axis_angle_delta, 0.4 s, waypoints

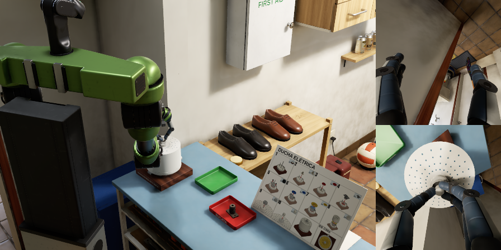R 620 -45 1075, 1 1 -100, -55 83 0, 6, tips 0 -13 145, 12 9 146, -12 12 146. L 531 686 1112, 33 34 -88, -94 6 -33, 126, tips 0 75 145, 12 -74 147, -12 -74 147. Base. Camera -994 -765 2129, 82 30 -49, 34 -94 -2

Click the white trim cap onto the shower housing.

right position: 0.0 0.0 -0.3; rotation: 0.15 0.97 0.18 0.2; gripper: 0.0; thumb: 0.0 1.3 -0.6; index: 0.0 -0.9 -0.4; middle: 0.0 -1.0 -0.4
left position: 0.1 0.0 0.0; rotation: 0.91 0.41 -0.07 0.1
